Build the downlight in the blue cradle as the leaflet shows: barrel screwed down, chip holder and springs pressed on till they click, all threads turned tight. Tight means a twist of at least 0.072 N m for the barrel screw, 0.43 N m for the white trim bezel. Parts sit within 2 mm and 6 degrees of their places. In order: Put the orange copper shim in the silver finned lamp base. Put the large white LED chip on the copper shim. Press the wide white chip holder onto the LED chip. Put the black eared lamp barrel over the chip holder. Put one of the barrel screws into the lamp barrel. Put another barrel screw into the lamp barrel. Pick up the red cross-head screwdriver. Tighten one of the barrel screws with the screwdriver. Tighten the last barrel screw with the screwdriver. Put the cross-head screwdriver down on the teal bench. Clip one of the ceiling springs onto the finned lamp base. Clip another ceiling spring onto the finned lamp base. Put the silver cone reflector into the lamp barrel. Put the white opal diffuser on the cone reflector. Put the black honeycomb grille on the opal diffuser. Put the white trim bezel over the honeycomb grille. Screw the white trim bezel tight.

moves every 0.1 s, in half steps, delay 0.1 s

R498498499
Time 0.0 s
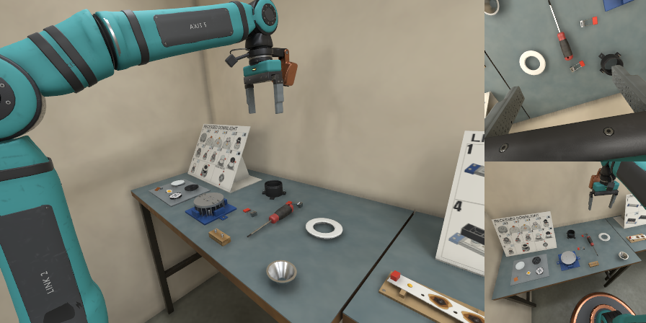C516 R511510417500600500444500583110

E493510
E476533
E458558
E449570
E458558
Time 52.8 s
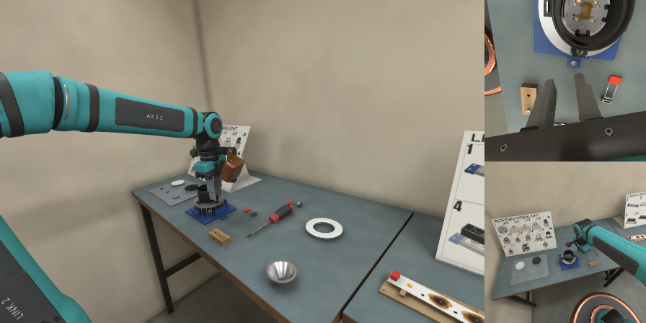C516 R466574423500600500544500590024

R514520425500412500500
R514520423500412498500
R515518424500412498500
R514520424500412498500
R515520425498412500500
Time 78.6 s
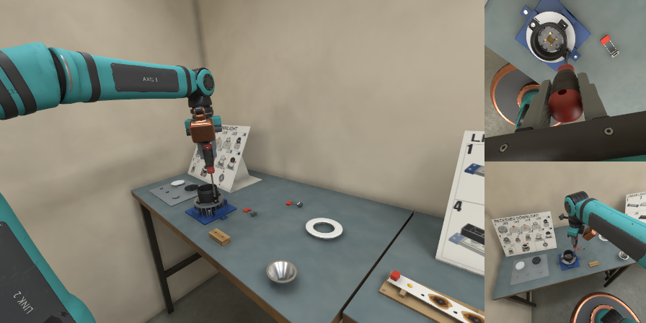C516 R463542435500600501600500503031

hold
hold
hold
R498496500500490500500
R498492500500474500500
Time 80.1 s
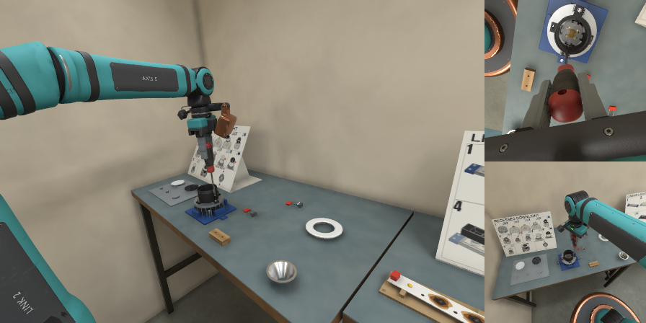C516 R462542434499600500522500598031

R500496492500356498500
R501498492500356500500
R503498493500356500500
R503498495500356500500
R504498496500356500500
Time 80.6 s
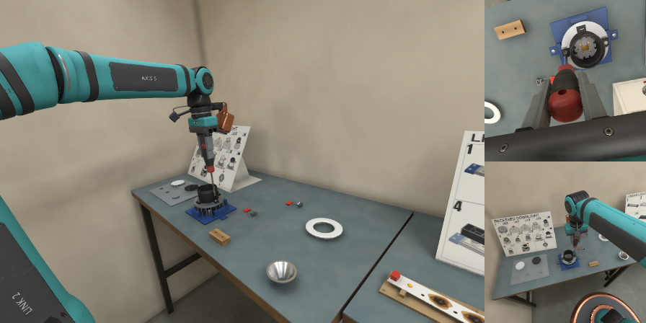C516 R462542433499600499429500570031

R505498497500356500500
R506498498500354500500
R504496499500354500500
R504496500500354500500
R504496501500356500500
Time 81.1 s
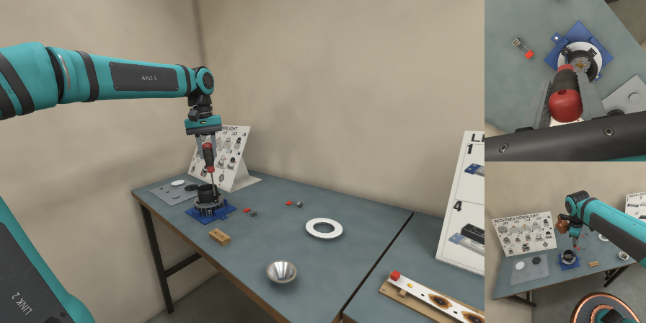C516 R464542433501600499403501477031

R504498502500356500500
R503498502500356500500
R501498504499356499500
R500498504497358499500
R499502503498392501500
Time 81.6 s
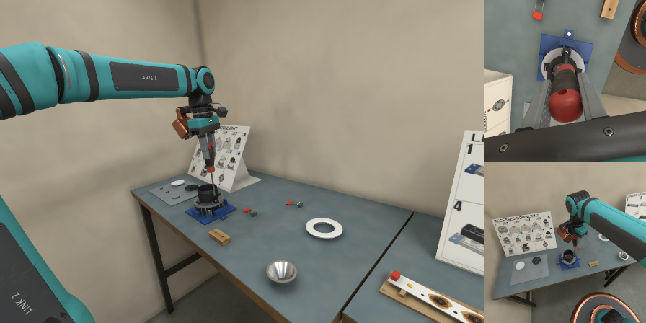C516 R464542434502600500477501403031

R498506500
R498506498500510500500
R498504496500574500500
R499502494500620500500
R498502492500640500500
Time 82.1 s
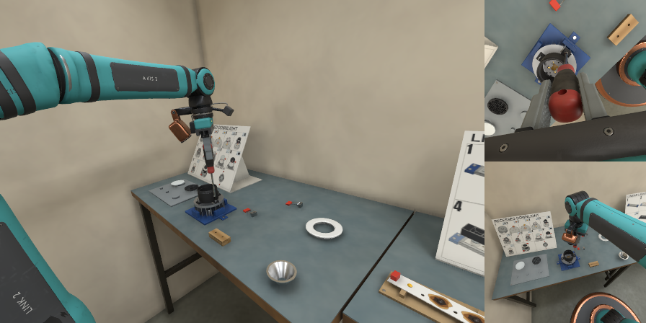C516 R464542434502600500499500400031

R497502493502648500500
R495502493502650499500
R494502494502650499500
R493502496500650500500
R492502497500650500500
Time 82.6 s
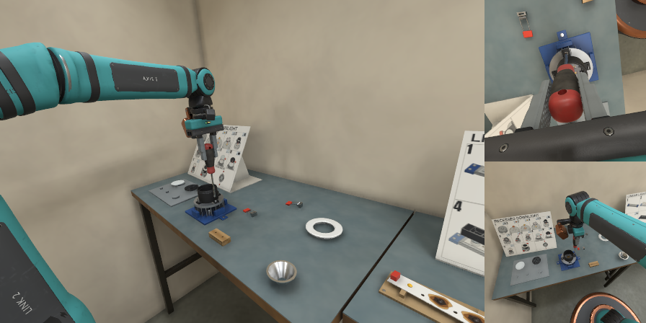C516 R464542433501600498416500446031

R492502499503650499500
R492502499502650498500
R492502500502650500500
R492502502502650499500
R493502504502650499500
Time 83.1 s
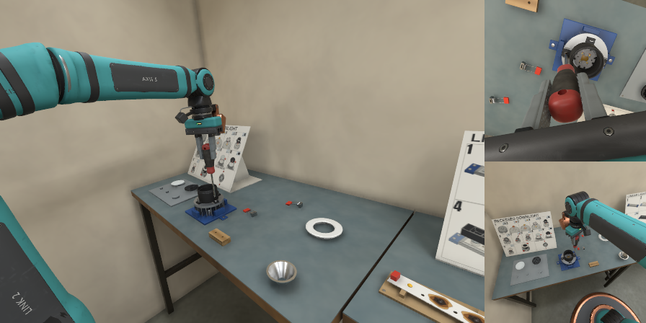C516 R463542433499600498411500545031

R494502505502650499500
R496502505501650498500
R497502505500650500500
R498500506502650501500
R500500504502652500500
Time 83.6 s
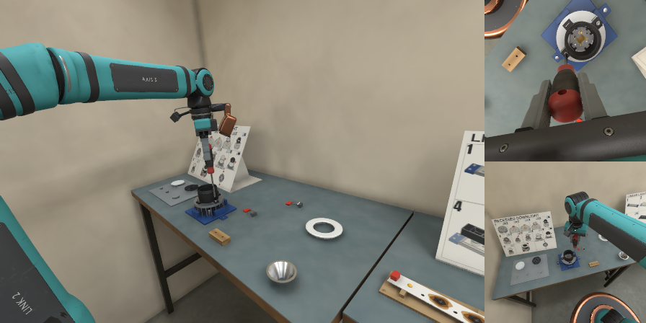C516 R462542434499600500503500600031

R501502504502652500500
R503502503502650499500
R505502504500650500500
R506500503500650500500
R506500502500648500500
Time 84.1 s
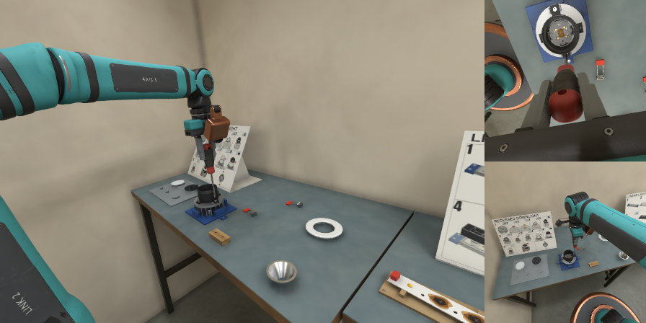C516 R462543435499600501583500556031

R503500499500612500500
R502500498500568500500
hold
hold
hold
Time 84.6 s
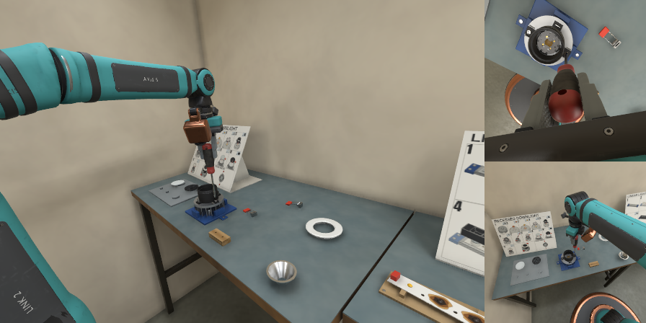C516 R463543435500600501600500490031

R498500498
R498498498500496500500
R498494498500488500500
R496492498500466500500
R496492498502426500500
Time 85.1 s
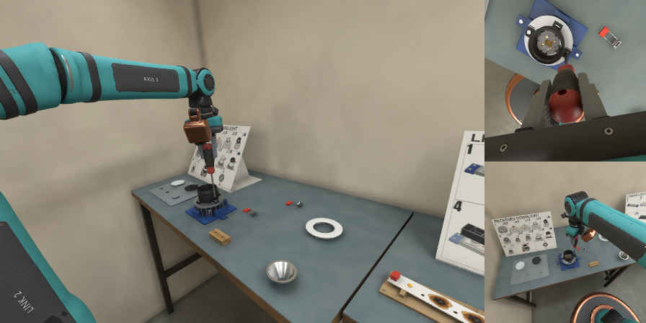C516 R463542435500600501600500493031

R494492496502390500500
R494494496500368498500
R493496494500360498500
R493498495501356498500
R495498494500356500500
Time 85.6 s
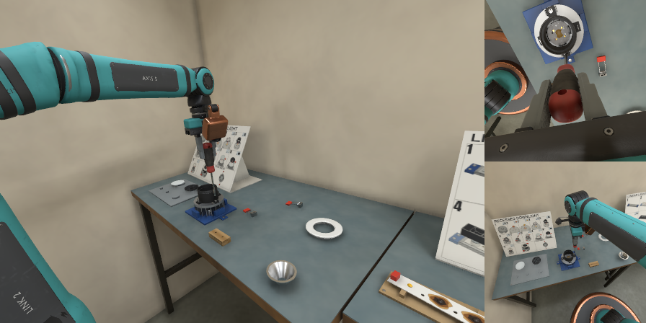C516 R462542435499600501576500565031

R496498493500356500500
R497498492500356500500
R499498492500356500500
R501496492500356500500
R500496492500356498500
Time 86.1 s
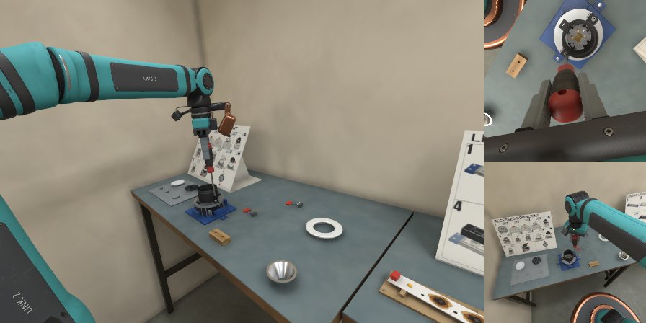C516 R462542434499600500486500599031

R502496492500356498500
R503498495500356500500
R504498495500356500500
R505498496500356500500
R505498497500354500500
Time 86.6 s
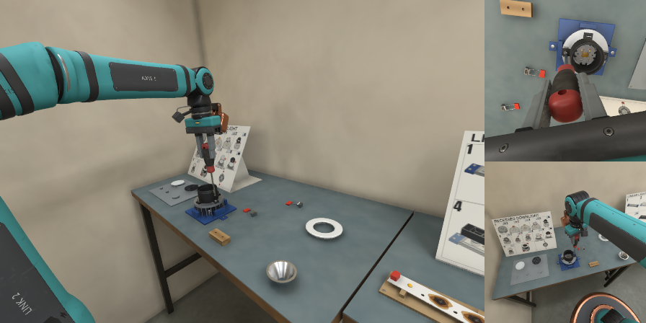C516 R463542433500600499409500541031

R505498496500354500500
R504498500500354500500
R504498500500356500500
R504496501498356499500
R504496502498356499500
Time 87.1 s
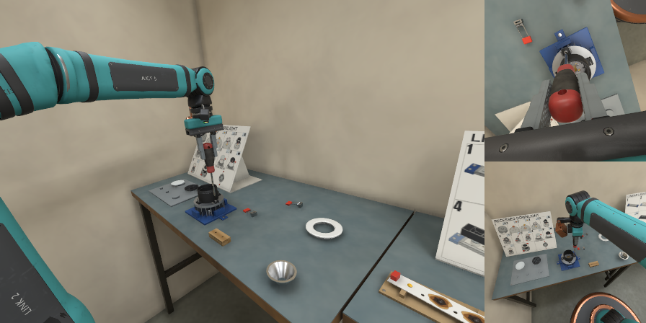C516 R464542433501600499417501444031

R502496504498356499500
R501498504500356500500
R500500504500366500500
R501504502500404500500
R500506500498458500500
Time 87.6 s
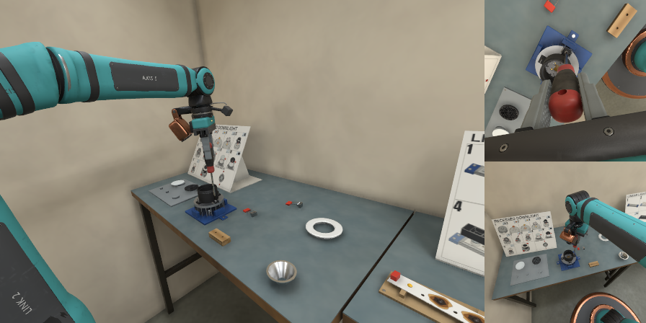C516 R464542434502600501500501400031

R498506498498530500500
R498504496500590500500
R496502494500628500500
R496502492502644500500
R496502493502648500500
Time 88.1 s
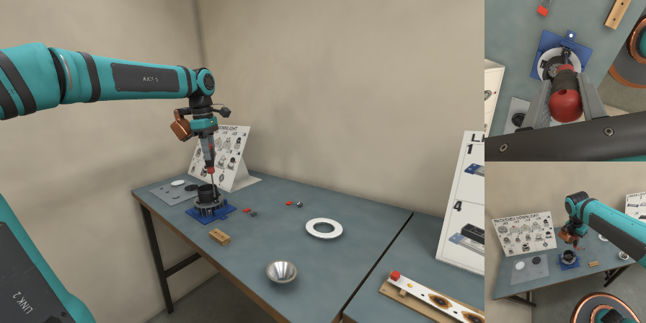C516 R464543433502600499466500406031

R495502494502648499500
R494502495501650502500
R493502496502650501500
R492502498503650499500
R492502500502650499500
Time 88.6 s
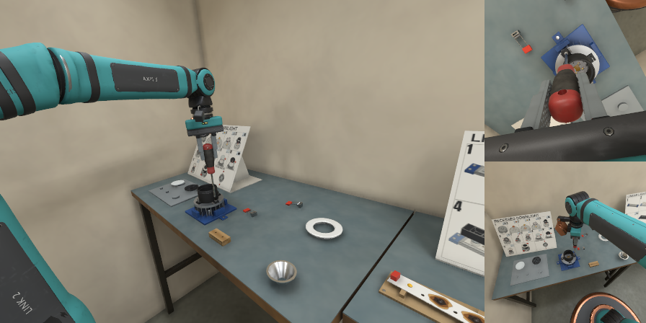C516 R464543433500600498402500481031

R492502499502650500500
R492502501502650500500
R494502502502650499500
R493502504502650499500
R496502504500650500500
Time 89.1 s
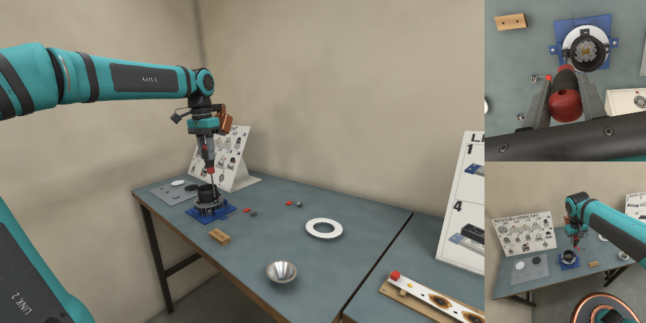C516 R462543433499600499433500575031

R496502505500650500500
R498502505500650500500
R499502506500650498500
R500502506500650498500
R503502504500650500500
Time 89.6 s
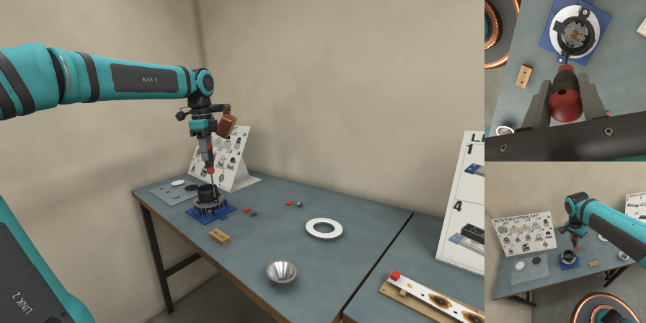C516 R462543434499600500530500595031

R503502503502650499500
R504502502502650499500
R504502501500650500500
R504502500500640500500
R504502499500600500500
